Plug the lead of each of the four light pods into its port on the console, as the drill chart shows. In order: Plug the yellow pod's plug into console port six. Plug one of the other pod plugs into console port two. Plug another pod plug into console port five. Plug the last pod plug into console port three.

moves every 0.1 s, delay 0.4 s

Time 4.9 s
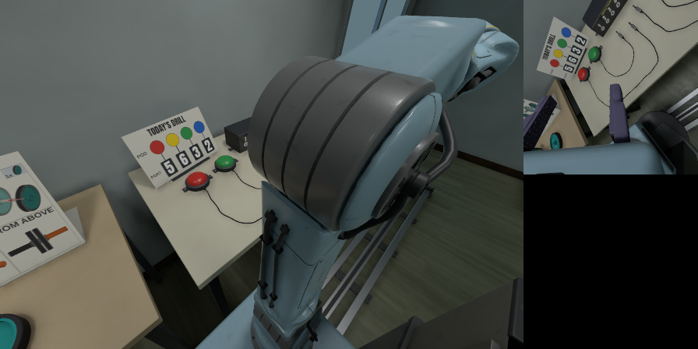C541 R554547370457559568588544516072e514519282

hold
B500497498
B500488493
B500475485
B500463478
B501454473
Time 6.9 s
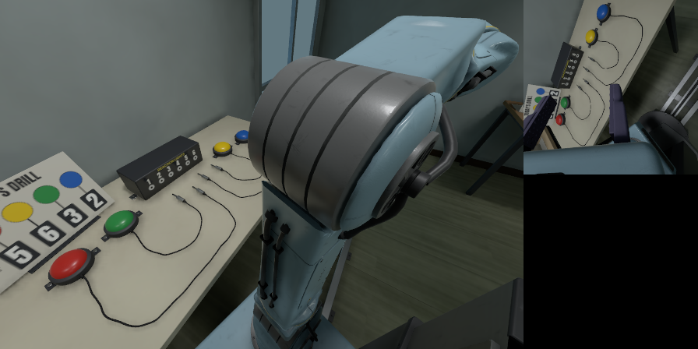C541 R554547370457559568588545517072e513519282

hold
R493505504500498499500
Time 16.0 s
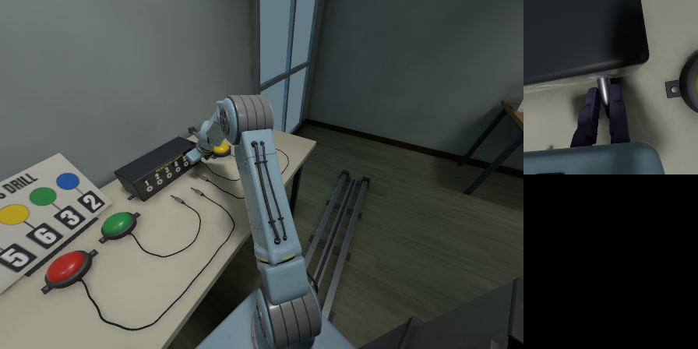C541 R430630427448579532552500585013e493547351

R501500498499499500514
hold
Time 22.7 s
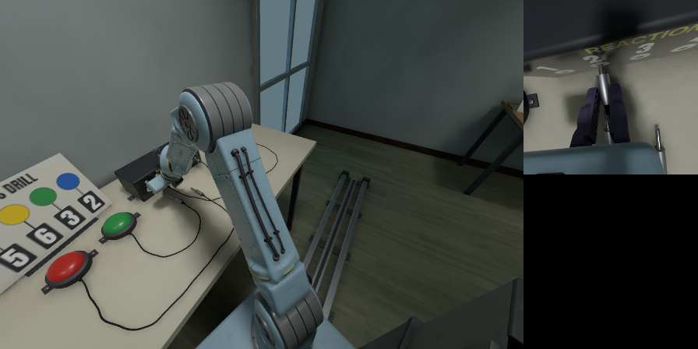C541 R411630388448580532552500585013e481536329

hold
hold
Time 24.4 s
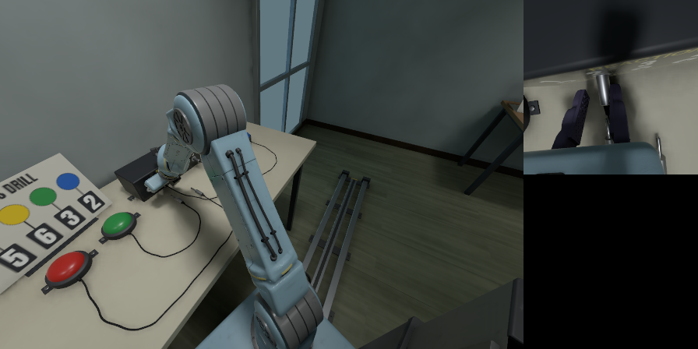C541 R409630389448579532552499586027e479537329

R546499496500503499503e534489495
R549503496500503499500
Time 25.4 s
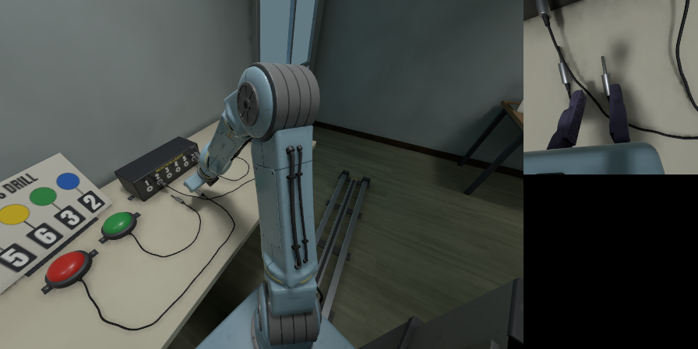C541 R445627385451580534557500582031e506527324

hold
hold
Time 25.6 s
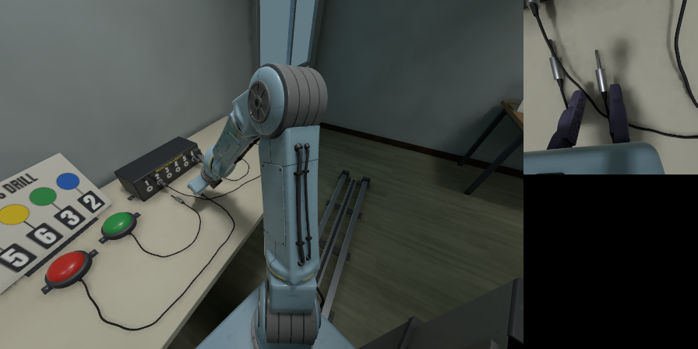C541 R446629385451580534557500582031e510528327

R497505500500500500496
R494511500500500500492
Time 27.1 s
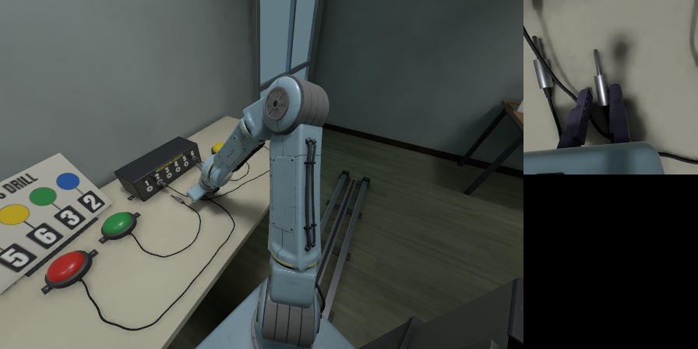C541 R443638385451580534557500582023e516537342

hold
hold
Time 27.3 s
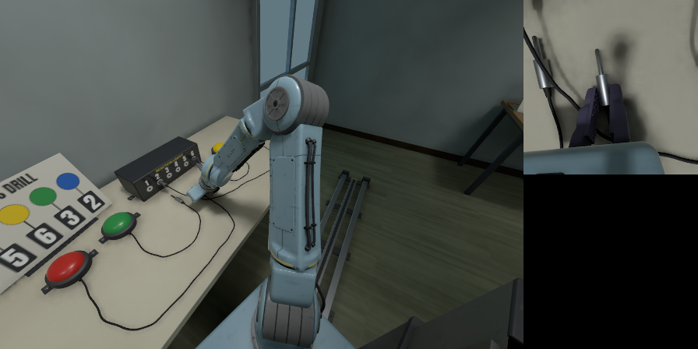C541 R443638385451580534557500582014e516537342

R500492500
R499485502
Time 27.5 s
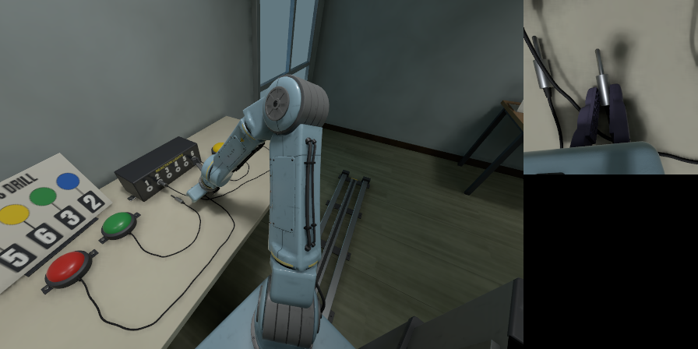C541 R443638385451580534557500582013e516537342

R497485508500499500500
R496488514
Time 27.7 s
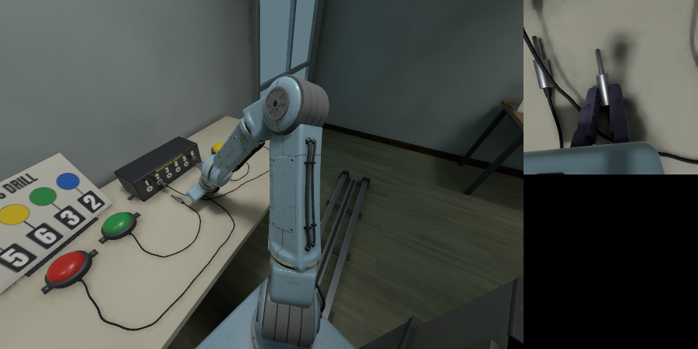C541 R443638385451580534557500582013e516537342

R496489516
R496490518500499500500
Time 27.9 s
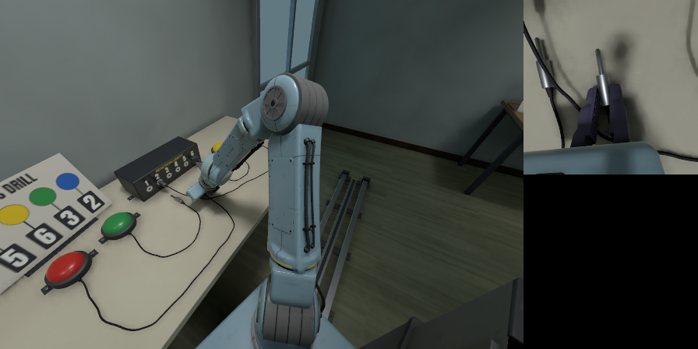C541 R443636385451580534557500582013e515536340

R495494530500498500500
R494498541500498499500
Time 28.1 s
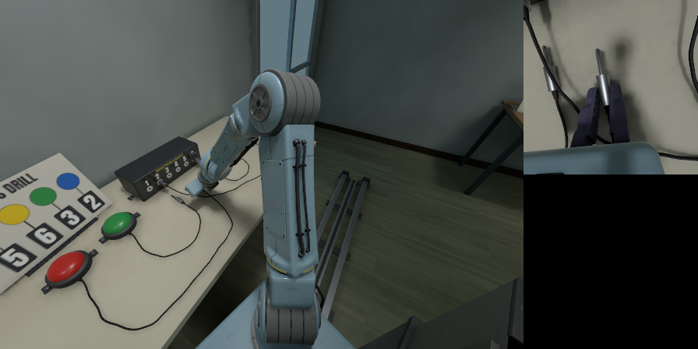C541 R442633388451580533556500583013e510532335

R491501541500498499500
R489500532501498500500
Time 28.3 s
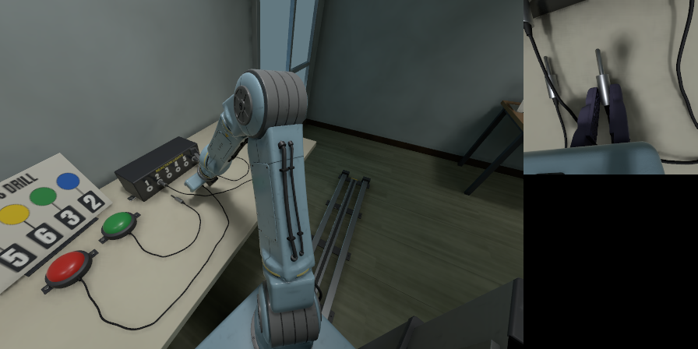C541 R441631391451580533556500583013e504531331

R491500521
R492501512
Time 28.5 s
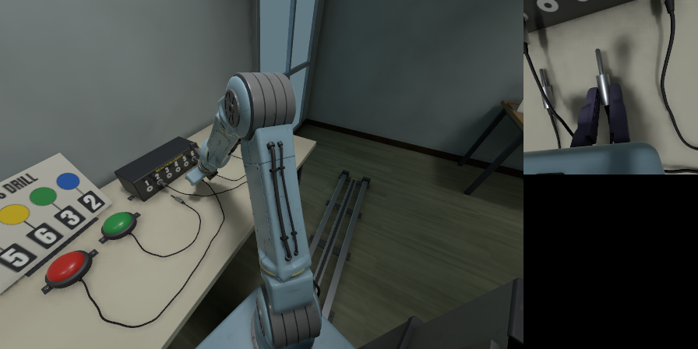C541 R440629399450581532554500584013e500532332

R494501505
R496500502
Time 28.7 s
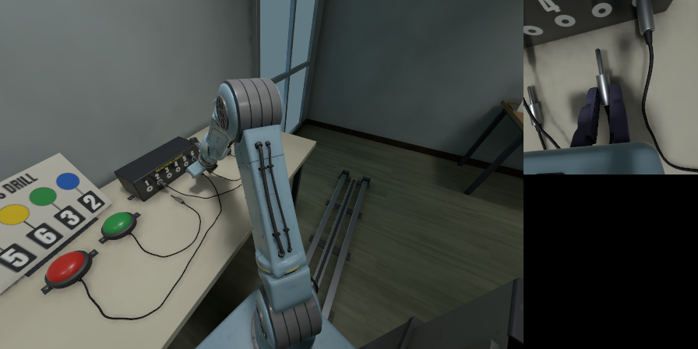C541 R438630407450581531553500585013e495535336

hold
hold
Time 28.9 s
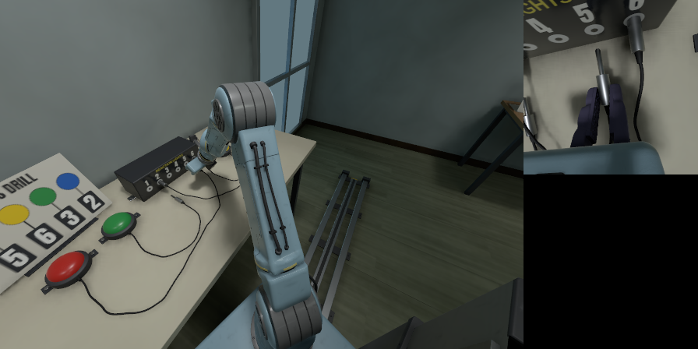C541 R436630411450581531552499585013e493538339

hold
R497500502
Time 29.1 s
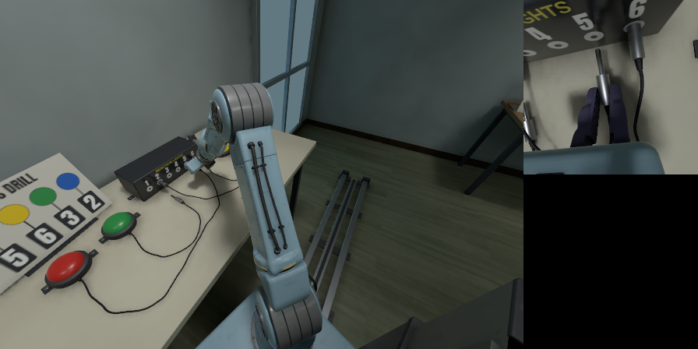C541 R435630412450581531552499585013e492538340

R494501504500499500500
R491501505
R491501505
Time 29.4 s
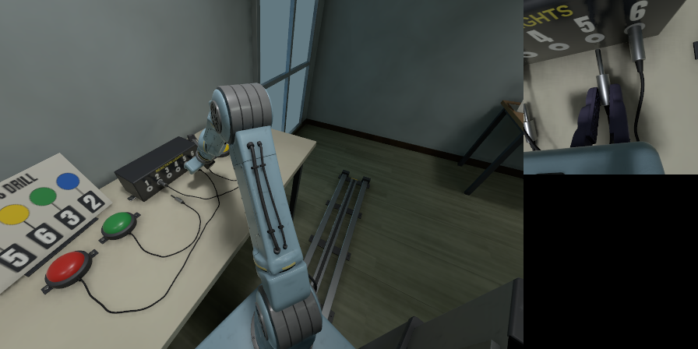C541 R434630412450581532552499585013e492539340

R490500505
R491500506
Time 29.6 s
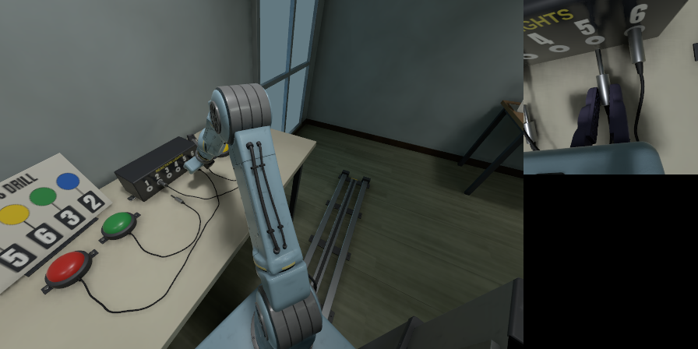C541 R434630413450580532552499585013e491539340

R491499506
R490500506
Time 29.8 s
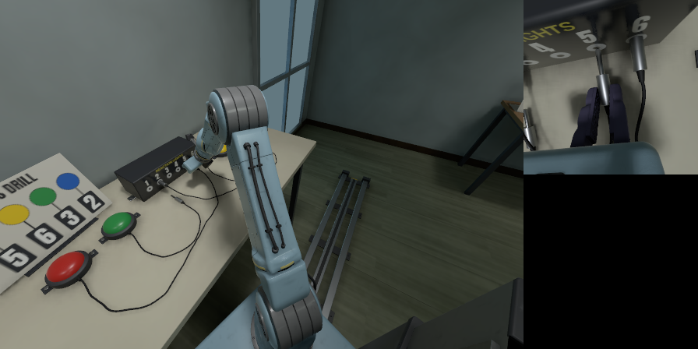C541 R432630414450581531552499586013e490540341

R490500506
R488500507
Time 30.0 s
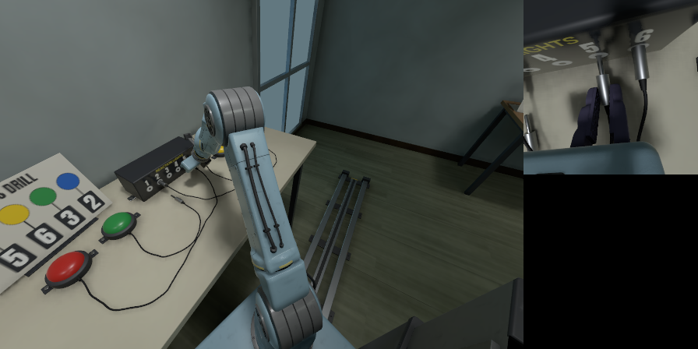C541 R430630415450581531552499586013e488541341

R487500508
R489500507
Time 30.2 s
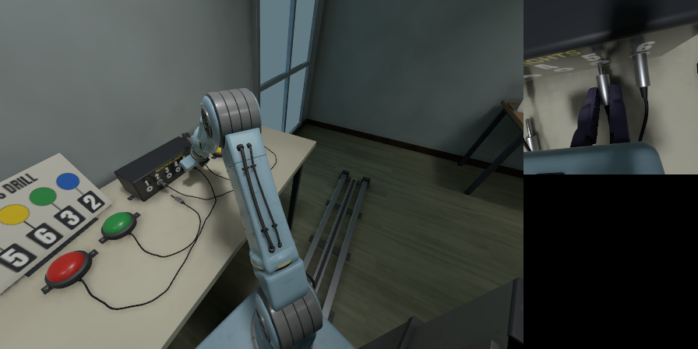C541 R428630416450581531551499586013e486542342

hold
R492500505
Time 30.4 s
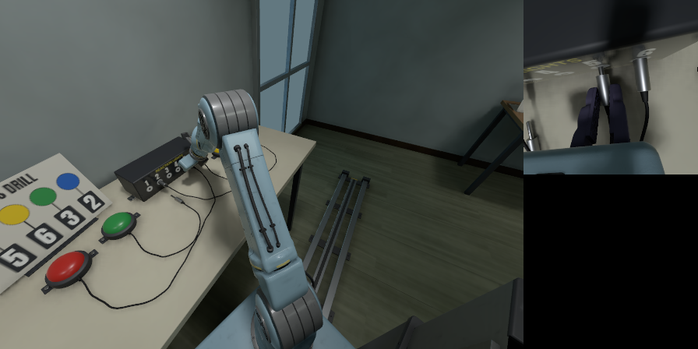C541 R427630417450581530551500586013e485542342

hold
hold
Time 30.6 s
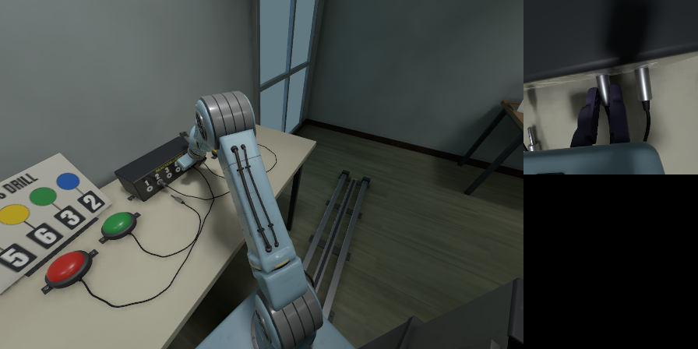C541 R425630418450581530552500586013e483543343

R498500501
R501500499
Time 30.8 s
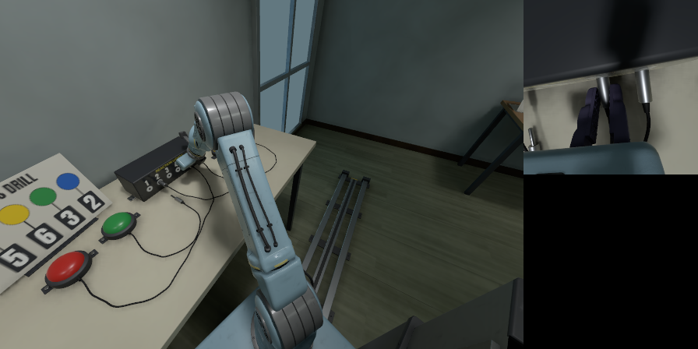C541 R424630418450581530551500586013e482544343

R502500499
hold
hold
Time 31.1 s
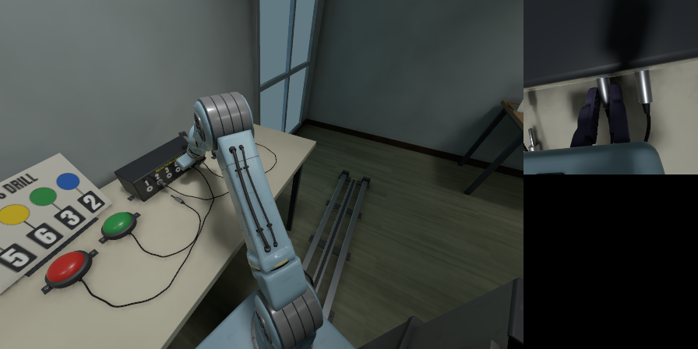C541 R424630418450581530551500586013e482544343

R502500499499500500514
hold
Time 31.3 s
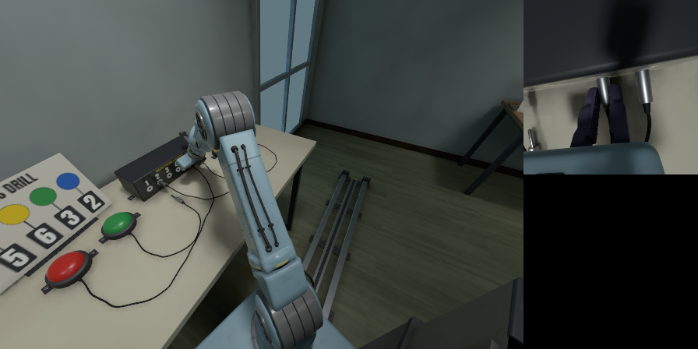C541 R425630418450581531552499585013e483543343

hold
hold
hold
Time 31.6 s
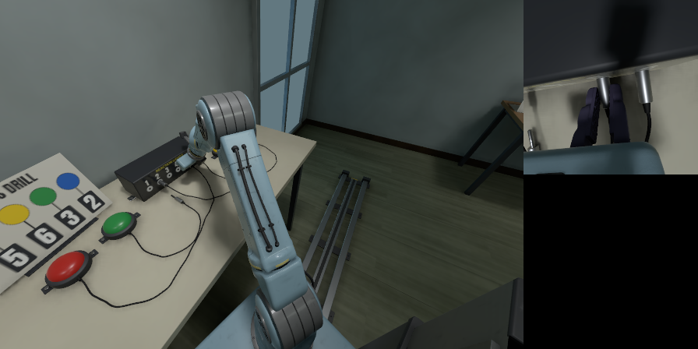C541 R425630418450580531552499585013e484543343

hold
hold
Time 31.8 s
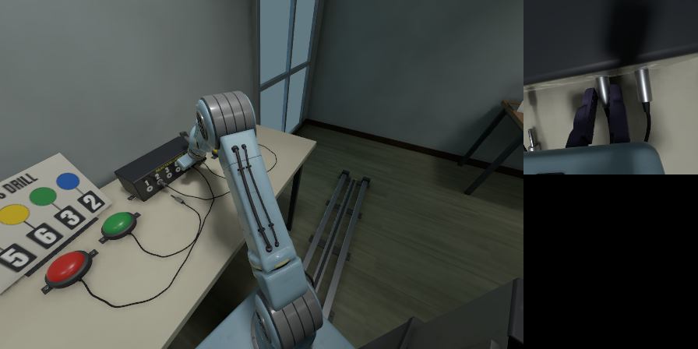C541 R425630418450581531552500585022e484543343

hold
R504492498e506496497
R507483495
R510479483
R509482469500500500503
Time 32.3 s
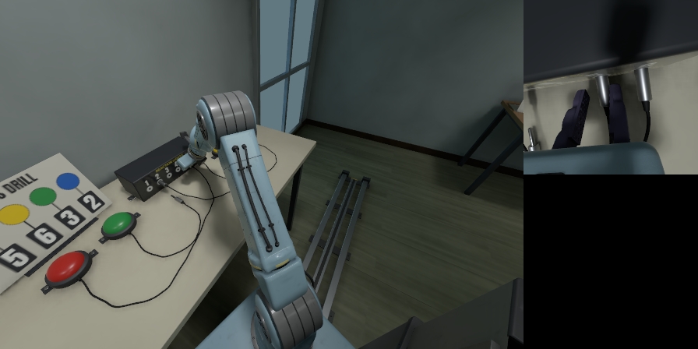C541 R425630418450581531552500585027e484543343

R507489458500501500500
R503499451500501500500
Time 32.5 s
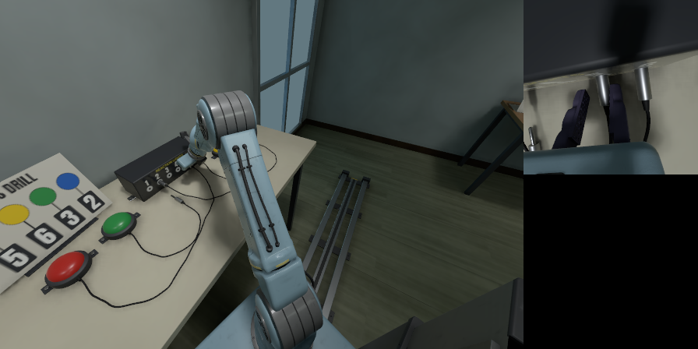C541 R426629417450581531552500585027e485543342

R501503448500501500500
R502504449500501500500
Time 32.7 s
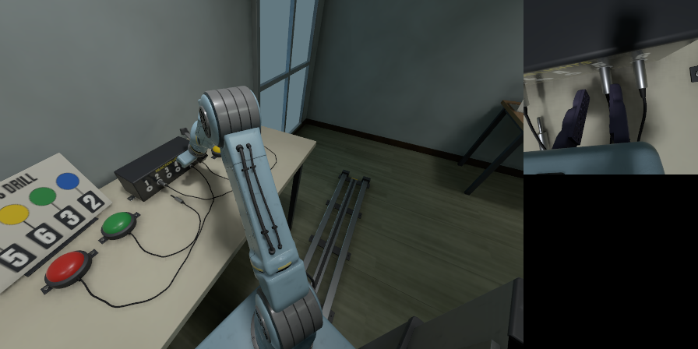C541 R428624414450581531552500585027e487539338

R501509454500501500500
R501515461500501500503
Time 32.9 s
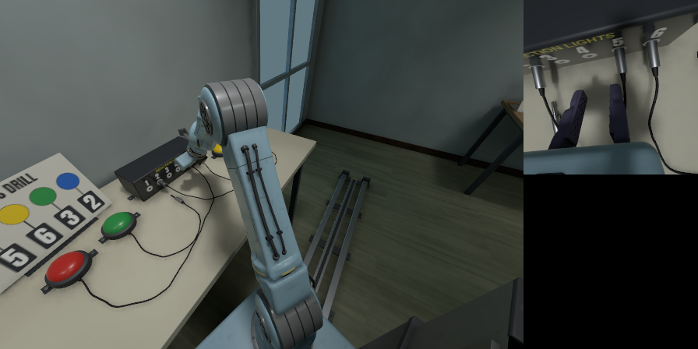C541 R430622405450580531552500585030e489534331

R501515474
R501512487
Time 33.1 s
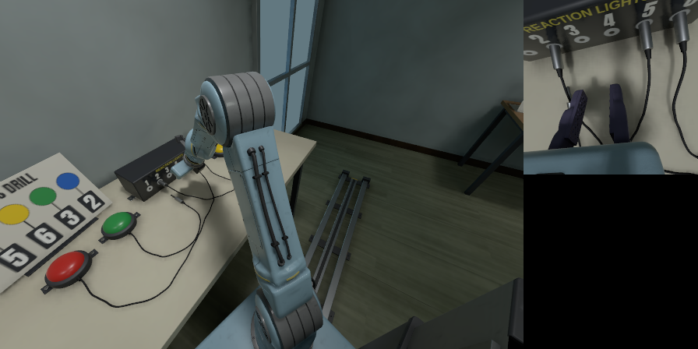C541 R430622394450580532553500585030e492530325

R500509494
R500505497
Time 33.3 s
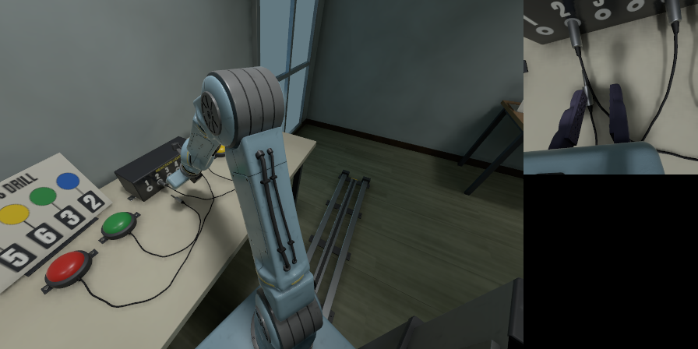C541 R430624383450580533554499584030e495528321

hold
hold
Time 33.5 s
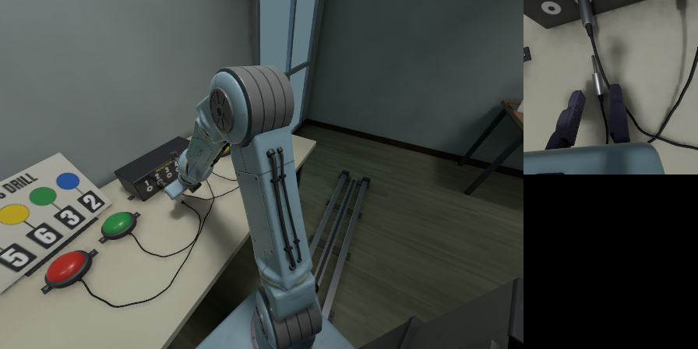C541 R430627377450580533554499584033e498528322

hold
R502506495499500500491
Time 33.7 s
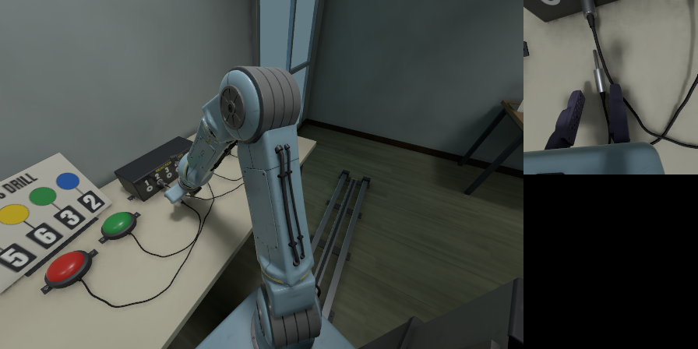C541 R430629375450580533554499584033e500529325

R504512491499500500490
R505516494
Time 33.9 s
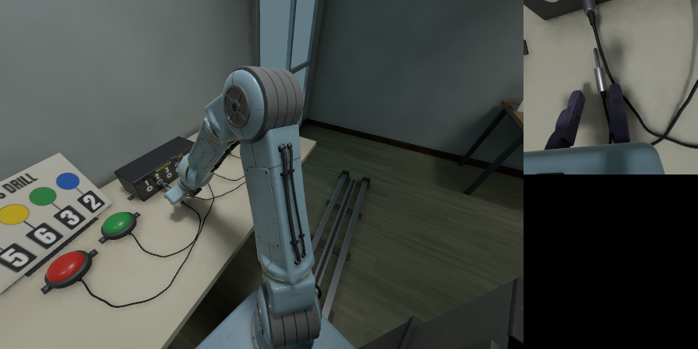C541 R430630375450580533554499584033e501529326

R501517497
R495514502
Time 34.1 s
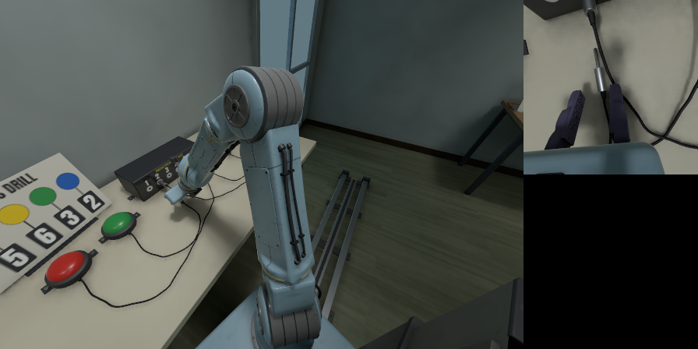C541 R430630375450580533554499584033e501529326

R490508505
R488503507
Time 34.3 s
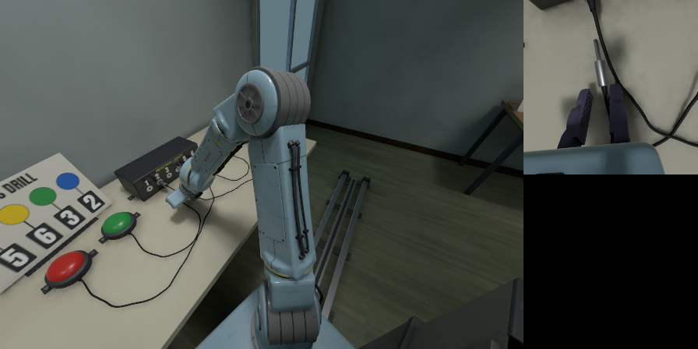C541 R432633373450581532554500584023e505531330

R489501507
R494500504
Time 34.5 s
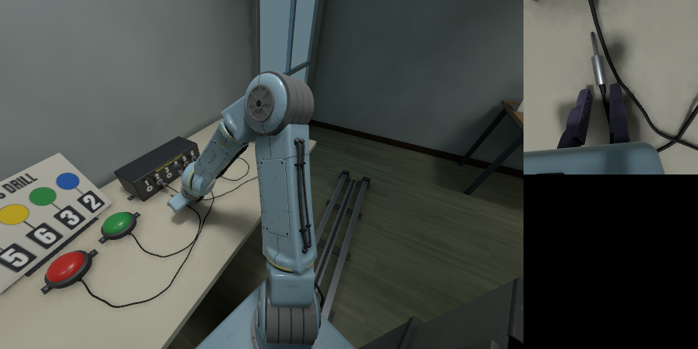C541 R431637372450581532554500584023e508534337

hold
hold
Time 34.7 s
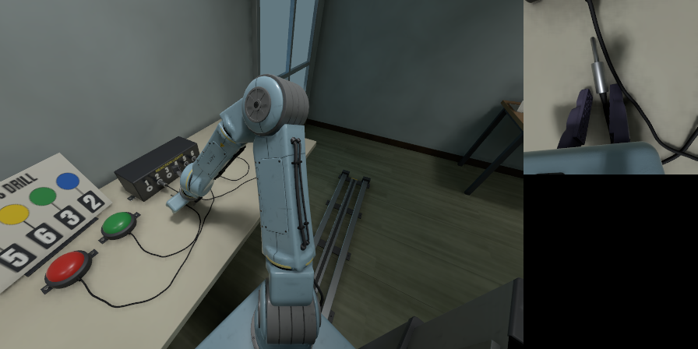C541 R429638374450581532554500584023e507536340

R500500500501500500477
hold
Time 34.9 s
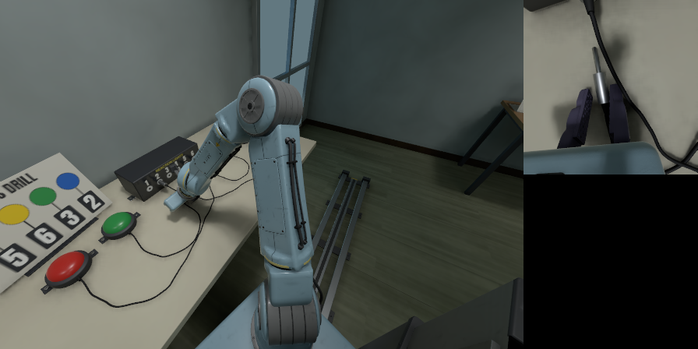C541 R427638375450581532554500584023e504537340

hold
hold
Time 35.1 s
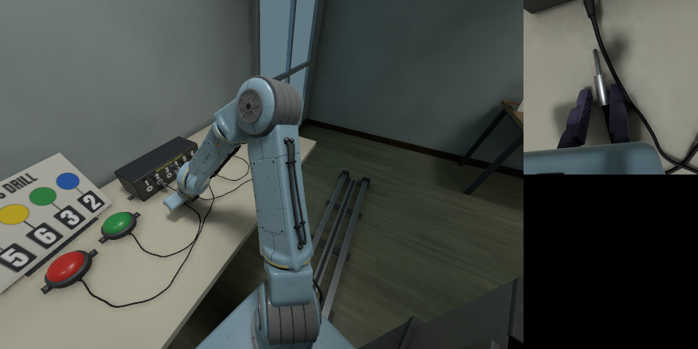C541 R427638375450581532554500584023e504536340

hold
hold
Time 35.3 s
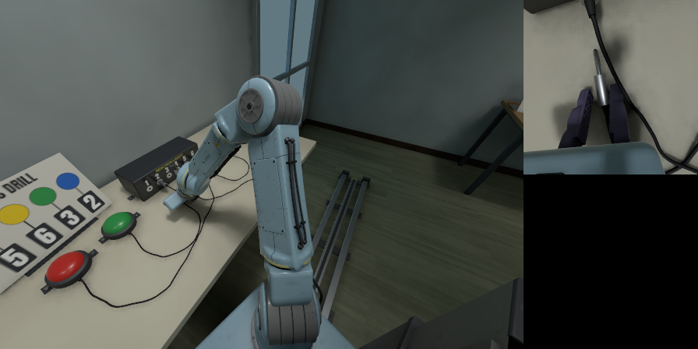C541 R427638375450580532554499584018e504537341

hold
hold
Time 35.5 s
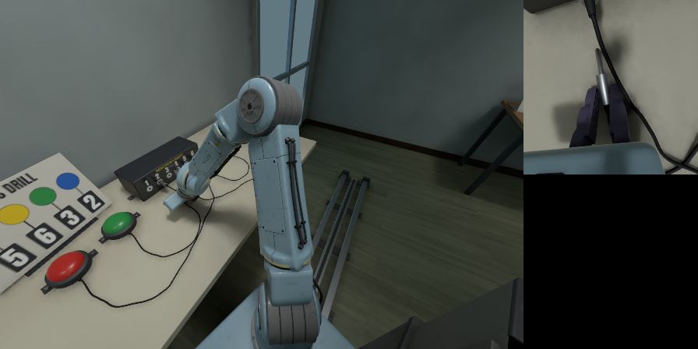C541 R427638375450580533554499584013e504537341

R499493497
R498487495
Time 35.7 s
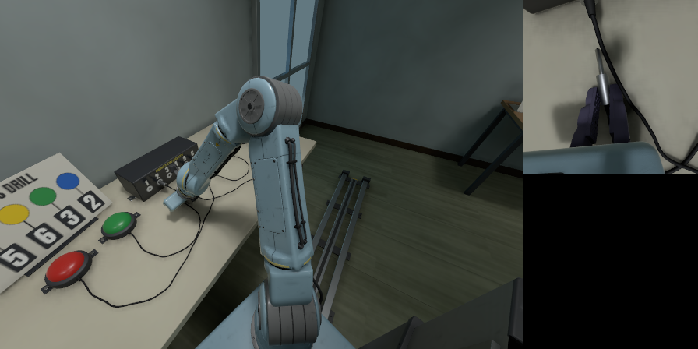C541 R427638375450580533554499584013e504537341

R499486496499500500500
R500489500
R499491501
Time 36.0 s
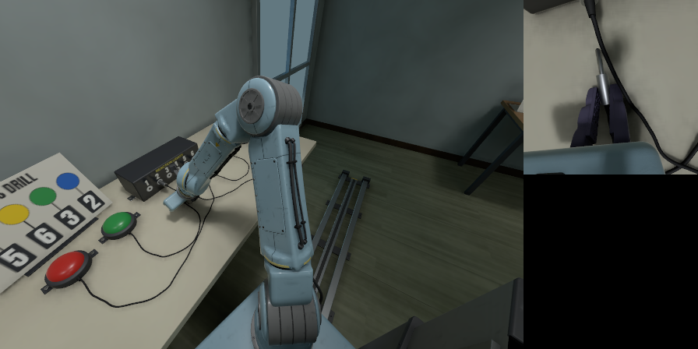C541 R427638375450580533554499584013e504537341

R499492502
R499490502
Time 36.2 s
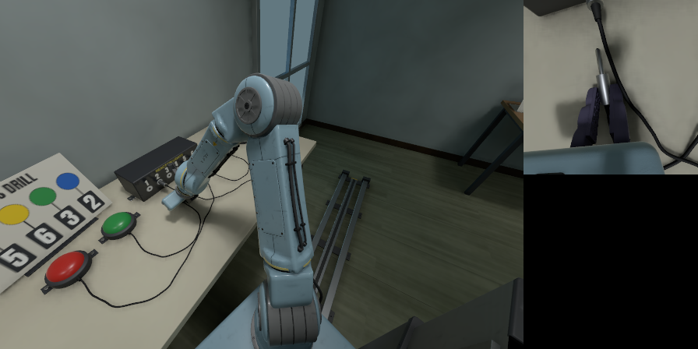C541 R426635374450580533554499584013e503534337

R499487502501500500500
R499487502
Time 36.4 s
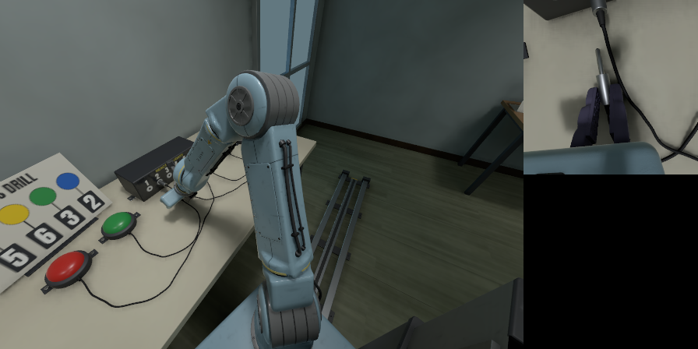C541 R426633374450581532554500584013e500532331

R501490505500500500500
R499492521
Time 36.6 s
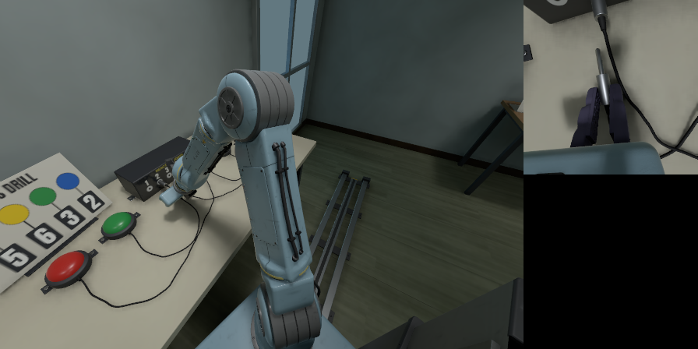C541 R426631375450581532554500584013e497530327

R496494538500499500500
R494503540
